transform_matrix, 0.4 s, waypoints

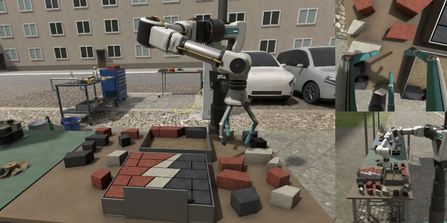R 458 -228 86, 0 0 -100, -68 -73 1, 86, tips 0 -49 200, 43 25 199, -43 25 199. Base. Camera 1026 -657 404, -92 26 -28, 28 96 -2
matrix: 0.733 -0.680 -0.005 0.458 -0.680 -0.733 -0.003 -0.228 -0.001 0.006 -1.000 0.086; gripper: 0.086; thumb: 0.000 -0.049 0.200; index: 0.043 0.025 0.199; middle: -0.043 0.025 0.199
base: 0.000 0.000 0.000

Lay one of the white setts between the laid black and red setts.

matrix: 0.902 -0.431 0.002 0.576 -0.431 -0.902 -0.004 -0.144 0.004 0.003 -1.000 0.073; thumb: 0.000 -0.049 0.199; middle: -0.043 0.024 0.199
